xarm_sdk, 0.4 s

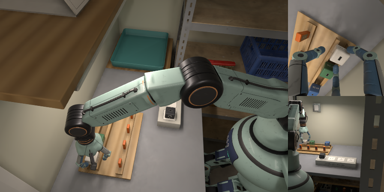R 628 174 881, 1 0 -100, 100 1 1, 65, tips 0 -41 147, 35 20 147, -35 20 146. Base. Camera 398 439 1597, 9 -64 -76, -99 -17 2
arm.set_servo_cartesian([627.9, 174.4, 881.5, 179.4, -0.1, 90.8])
arm.set_gripper_position(387)
arm.move_thumb(0.0, -40.5, 146.6)
arm.move_index(35.1, 20.0, 146.8)
arm.move_middle(-35.1, 19.8, 146.5)
base.move(0.0, 0.0, 0.0)

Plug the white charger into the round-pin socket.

arm.set_servo_cartesian([628.7, 174.1, 866.5, 179.3, -0.1, 90.8])
arm.set_gripper_position(385)
arm.move_index(34.9, 20.0, 146.8)
arm.move_middle(-35.5, 19.1, 146.0)
base.move(0.0, -0.1, 0.0)
